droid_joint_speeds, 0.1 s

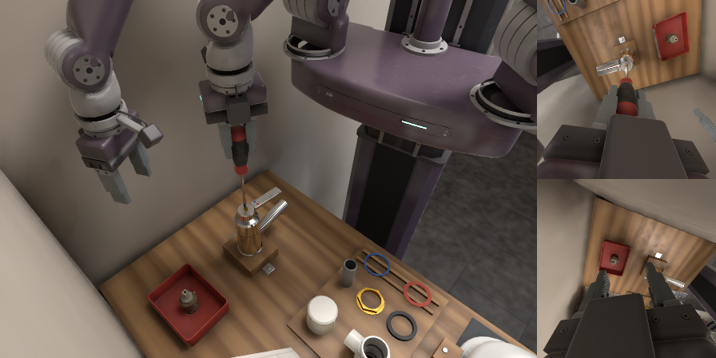R joints 12 33 22 83 0 42 58, 495 -282 298, 0 0 -100, -94 -35 0, 58. L joints -50 28 24 79 0 49 103, 351 -156 339, 0 0 -100, 79 -61 0, 29. Torso joints 881. Base. Camera 681 169 725, -55 -44 -71, -60 80 -3

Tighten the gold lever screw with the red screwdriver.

[0.00, 0.01, 0.00, -0.01, 0.00, 0.00, 0.00, 0.38, 0.00, 0.05, 0.01, -0.02, 0.00, -0.03, -1.02, 1.00, 0.000, 0.000, 0.000, 0.00]
